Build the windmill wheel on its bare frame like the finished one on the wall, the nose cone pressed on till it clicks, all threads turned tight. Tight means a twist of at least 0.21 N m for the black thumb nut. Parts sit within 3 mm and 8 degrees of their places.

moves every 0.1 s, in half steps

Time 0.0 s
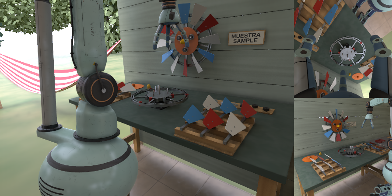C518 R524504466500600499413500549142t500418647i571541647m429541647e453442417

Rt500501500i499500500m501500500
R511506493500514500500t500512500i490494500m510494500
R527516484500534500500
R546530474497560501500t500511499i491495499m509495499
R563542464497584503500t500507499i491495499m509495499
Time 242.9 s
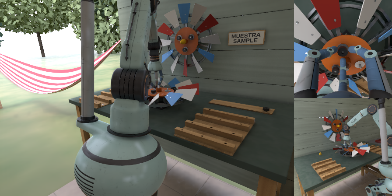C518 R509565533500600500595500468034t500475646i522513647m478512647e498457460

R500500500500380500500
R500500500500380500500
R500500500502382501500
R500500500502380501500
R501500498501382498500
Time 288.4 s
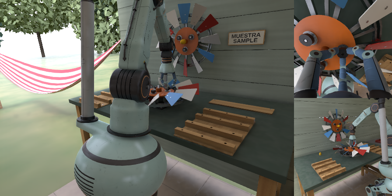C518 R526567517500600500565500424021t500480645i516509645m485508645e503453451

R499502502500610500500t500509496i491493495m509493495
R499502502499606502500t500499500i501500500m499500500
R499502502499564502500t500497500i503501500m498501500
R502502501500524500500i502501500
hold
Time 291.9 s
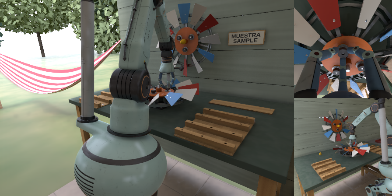C518 R526567517500600500416500445026t500479647i518511647m481510647e502453451

R500502500500508500500t500522488i472483479m529484480
R502500501500546500500t500530481i464478469m538480469
R502500501500588500500t500524486i470482477m531484478
R501500498500608500500t500521488i472483480m528486481
R501498498500610500500t500523487i469481476m531485478
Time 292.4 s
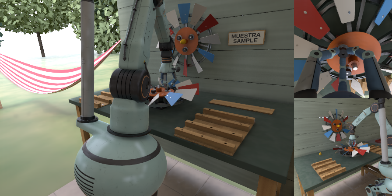C518 R526567517500600500400500497022t500481645i516509646m483509645e502453451

R501498498499608502500t500526484i466480472m534483473
R501498498499608502500t500528483i464479470m536482472
R501498498500610500500
R500498500500610500500
R500498500500612500500
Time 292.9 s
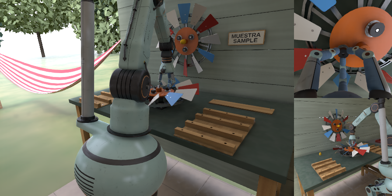C518 R526567517500600500438500578021t500482645i516510646m484509645e503453451

R500498500500610500500
R500498500499608502500
R500498500499610502500
R500500500500612500500
R500500500500612500500
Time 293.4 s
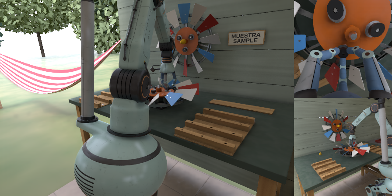C518 R526567517500600500545500589021t500482645i517509646m484509645e503454451

R500498500500610500500
R500498500500610500500
R500500500500612500500t500527483i464479470m535483472
R500500500499608502500
R499498502499610502500
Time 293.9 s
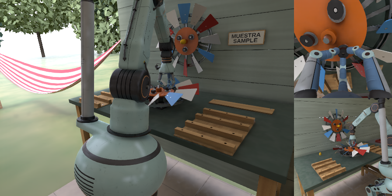C518 R526567517500600500600500506021t500481645i517509646m484509645e503454451

R502498501500610500500
R502500501500612500500
R502500501500612500500
R502498501500608500500
R502498501500610500500t500521488i471484479m528487481
